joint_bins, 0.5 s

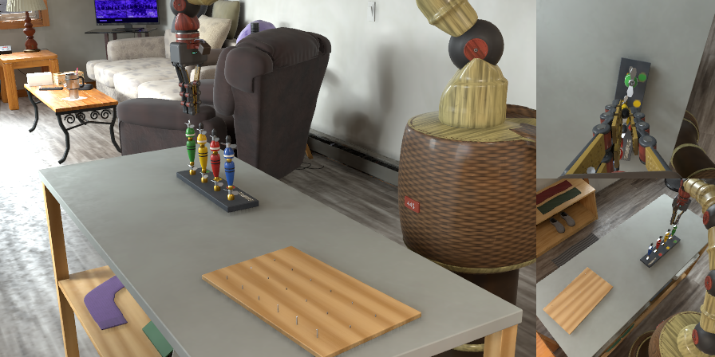R joints 39 39 19 58 1 64 32, 612 -469 227, 0 1 -100, -95 -31 0, 10. Torso joints 287. Base. Camera 1149 1339 628, -37 -88 -31, -92 39 -3

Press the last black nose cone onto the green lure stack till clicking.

136 147 121 109 128 136 134 0 128 128 128 128
